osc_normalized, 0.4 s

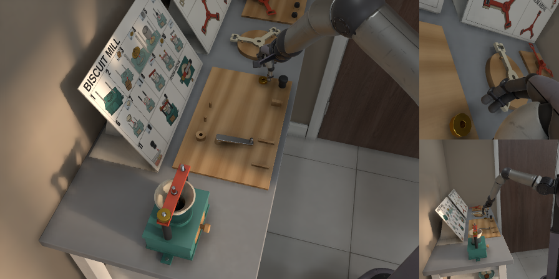R 58 -710 57, 0 0 -100, -30 -95 0, 48, tips 12 9 104, 20 70 105, 5 69 105, -9 34 55. Base. Camera 668 -31 893, -32 -52 -79, -85 53 -1

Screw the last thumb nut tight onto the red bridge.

[0.012, 0.001, -0.014, 0.000, 0.000, 0.000, -0.20, 0.000, 0.000, 0.000, 0.000, 0.000, 0.000, 0.000, 0.000, 0.000, 0.000, 0.000, 0.000, 0.000, 0.000, 0.000]
